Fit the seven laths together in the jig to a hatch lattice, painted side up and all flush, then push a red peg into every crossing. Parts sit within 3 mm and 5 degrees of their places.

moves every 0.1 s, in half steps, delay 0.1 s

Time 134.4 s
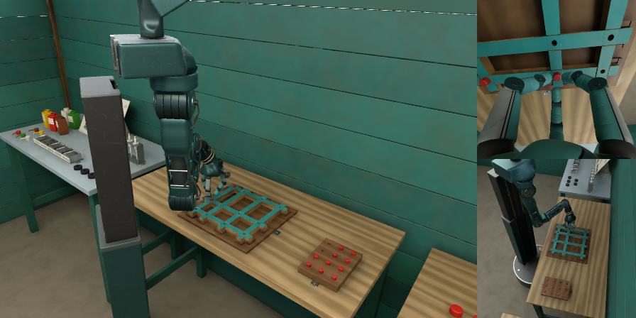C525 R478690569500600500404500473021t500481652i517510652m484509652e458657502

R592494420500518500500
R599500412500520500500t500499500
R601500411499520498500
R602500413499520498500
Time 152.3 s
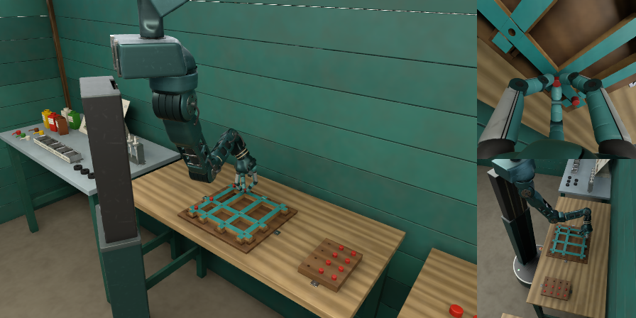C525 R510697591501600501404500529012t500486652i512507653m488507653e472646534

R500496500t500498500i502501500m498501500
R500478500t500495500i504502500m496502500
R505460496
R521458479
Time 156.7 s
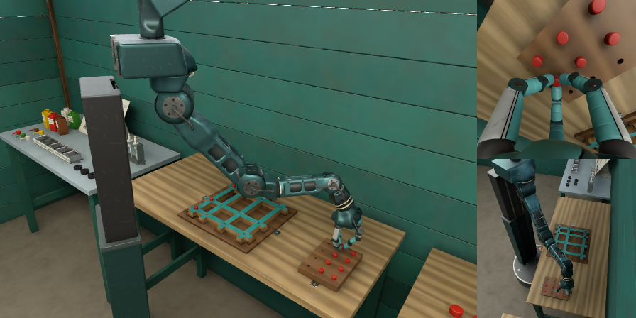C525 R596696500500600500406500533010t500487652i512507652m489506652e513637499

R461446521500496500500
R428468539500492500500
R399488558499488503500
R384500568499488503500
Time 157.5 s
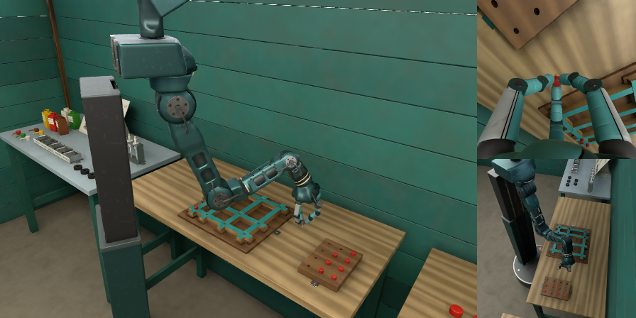C525 R560686520501600500402501520010t500487652i512507652m489506652e487652503

R382502568499488503500
R382502568501486502500
R382502568501486502500
R381502567501486502500
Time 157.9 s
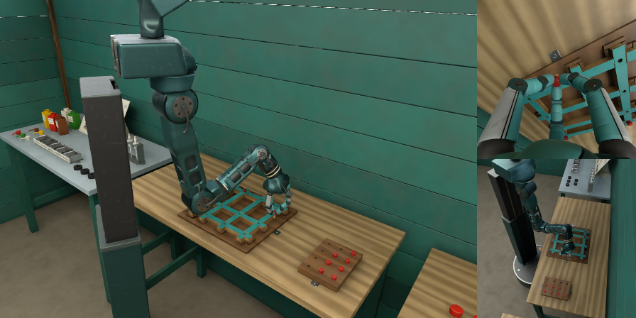C525 R535686535501600500401501510010t500487652i512507652m489506652e470656502

R381502567501488502500
R382502568501488502500
R382502568501486502500
R382502568501486502500
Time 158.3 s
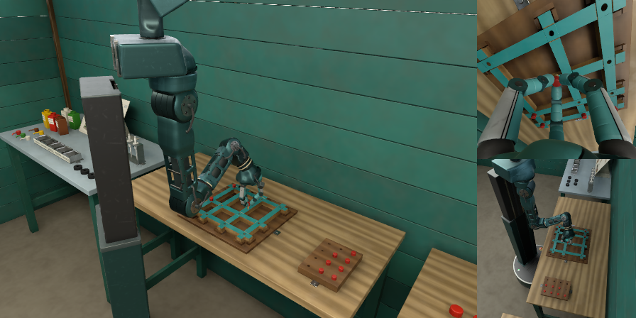C525 R510686549502600500400502501010t500487652i512507652m489506652e461657498

R387504566500488504500
R410518553500490504500
R438530537501494502500
R468524520501496502500
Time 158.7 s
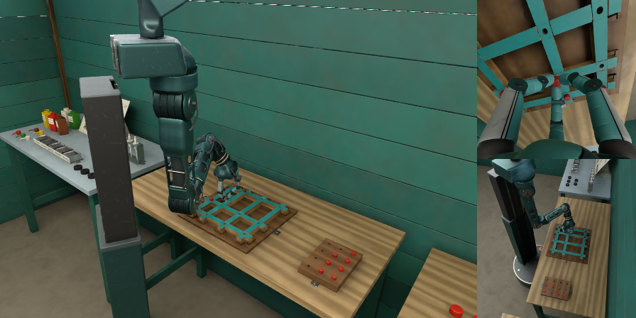C525 R488690561501600500400501492010t500487652i512507652m489506652e459657500

R490510507
hold
hold
hold
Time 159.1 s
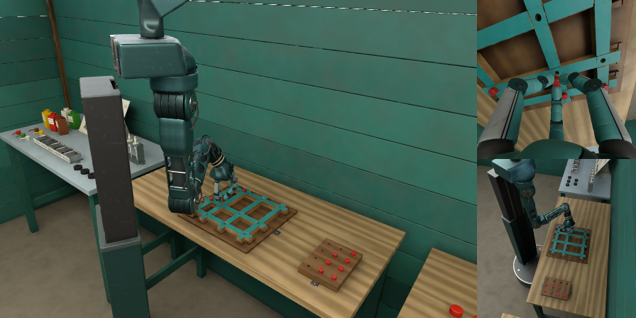C525 R487691562500600500400500492010t500487652i512507652m489506652e459657500

R498504501
R498510501
R500512500
R500512500
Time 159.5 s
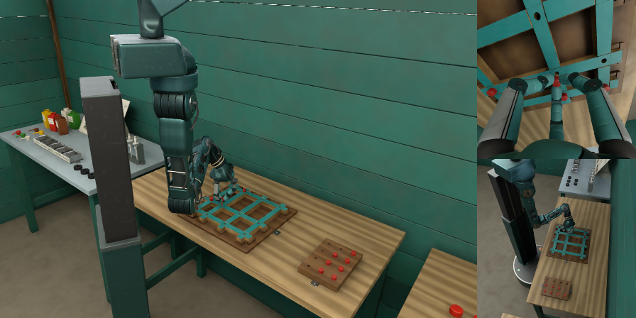C525 R487692562500600500400500492010t500487652i512507652m489506652e459657500

R499512498
R499512498
R500512500
R500512500
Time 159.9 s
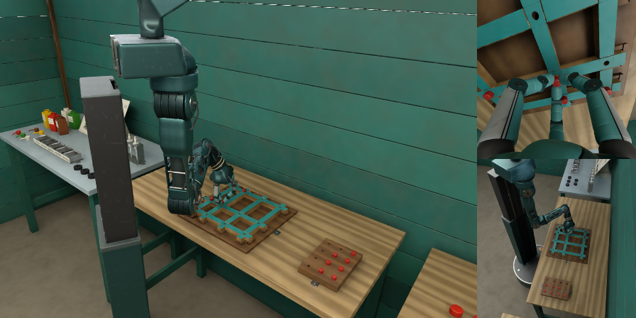C525 R487695562500600500400500492010t500487652i512507652m489506652e458657499

R500512500
R500510500
R500510500
hold
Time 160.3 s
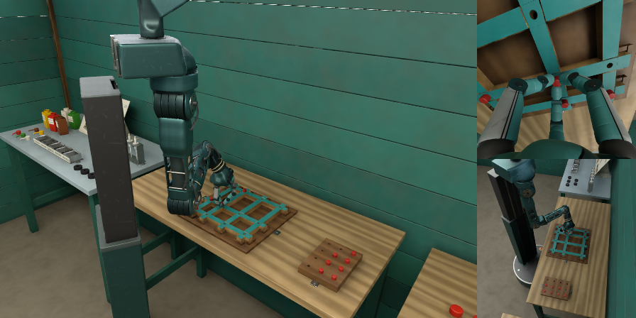C525 R487697562500600500400500492009t500487652i512507652m489506652e458657498

hold
R500502500500498500500t500509496i488493494m512493494
R500500500500496500500t500503499i496497498m504498498
Rt500499500i501500500m499500500
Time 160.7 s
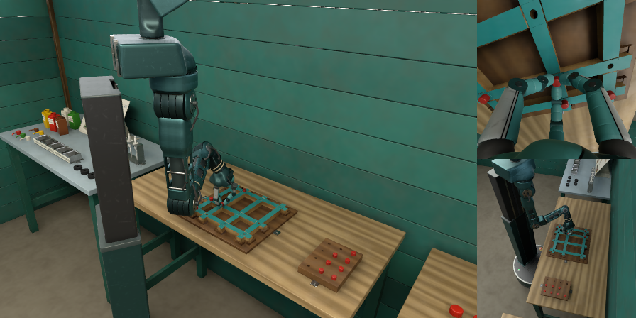C525 R487697562500600500400500491010t500486652i512507652m489506652e458657498

R500500500t500499500i501501500m499501500
R500500500500498500500t500498500i502501500m499501500
R500496500t500498500i502501500m498501500
R500478500t500496499i503502499m497502499
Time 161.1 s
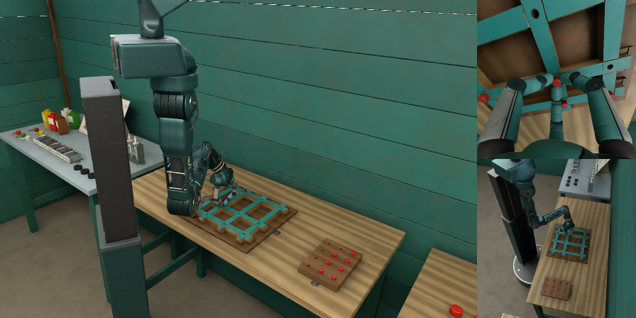C525 R487697562500600500401500489014t500484652i514508652m487507652e458657497

R505460497i503502500m497502500
R525458483500502500500t500498500m497502500
R550468465498506501500t500499501
R578484445498510501500t500499501m498501500
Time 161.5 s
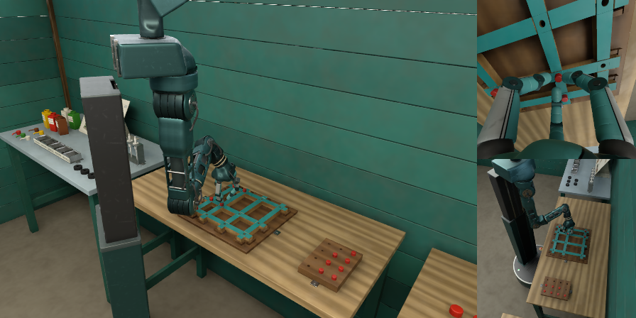C525 R490690560500600500401500490021t500481652i517510652m484509652e459657499

R597496430500510500500
R605500424499512498500
R607500423499512498500
R607500423499512498500
